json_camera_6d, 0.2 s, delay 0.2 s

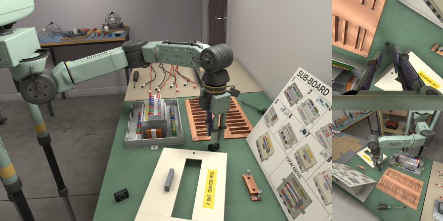R 151 73 835, 5 88 47, 43 40 -81, 29. Base. Camera 527, -6 -88 -47
{"arm": {"position": [0.151, 0.073, 0.835], "rotation": [0.900, -0.246, 0.361, 0.433, 0.401, -0.807], "gripper": 0.029}, "base": [0.000, 0.000, 0.000]}

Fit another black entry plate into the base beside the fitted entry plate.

{"arm": {"position": [0.152, 0.078, 0.838], "rotation": [0.901, -0.248, 0.355, 0.429, 0.396, -0.812], "gripper": 0.029}, "base": [0.000, 0.000, 0.000]}
